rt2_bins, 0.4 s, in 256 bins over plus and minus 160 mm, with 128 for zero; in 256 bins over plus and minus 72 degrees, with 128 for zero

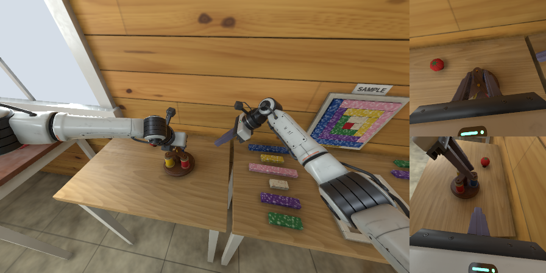R 622 46 119, 5 64 -76, 100 -8 0, 0. L 586 223 101, 58 4 -81, 7 -100 0, 37. Base. Camera 153 16 547, 75 15 -64, 19 -98 0

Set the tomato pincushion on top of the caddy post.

0 114 154 116 136 127 126 255 123 140 149 128 127 125 168 128 128 128
